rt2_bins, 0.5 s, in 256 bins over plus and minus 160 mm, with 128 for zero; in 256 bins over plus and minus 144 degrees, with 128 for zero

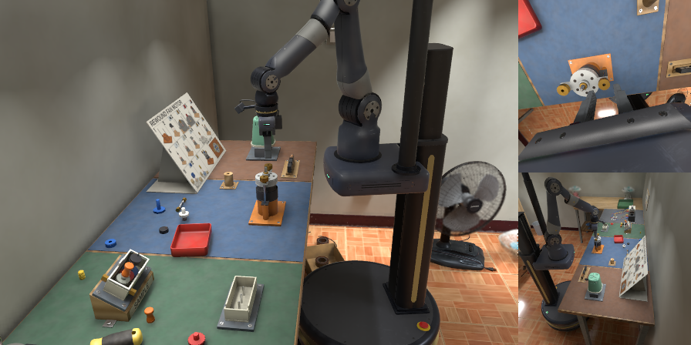R 379 164 193, 0 0 -100, -4 -100 0, 34. Base. Camera 409 1403 668, 0 -92 -40, -100 2 -5

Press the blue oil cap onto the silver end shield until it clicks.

0 128 128 130 128 128 128 175 128 128 128
